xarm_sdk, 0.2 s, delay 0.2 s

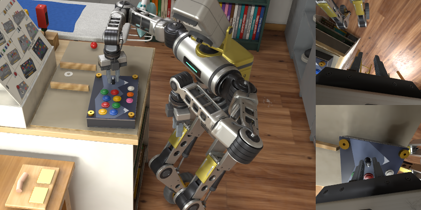R 317 -273 945, 0 0 -100, -99 14 0, 25. L 279 179 1017, 0 0 -100, 29 96 0, 34. Base. Camera 919 1088 2071, -40 -65 -65, -87 49 4
right.set_servo_cartesian([317.0, -273.1, 945.4, 179.9, -0.2, -98.0])
right.set_gripper_position(190)
left.set_servo_cartesian([278.7, 179.0, 1016.5, -179.9, 0.0, 163.3])
left.set_gripper_position(264)
base.move(0.0, 0.0, 0.0)

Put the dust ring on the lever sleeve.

right.set_servo_cartesian([324.7, -285.9, 969.9, 180.0, -0.1, -98.0])
right.set_gripper_position(375)
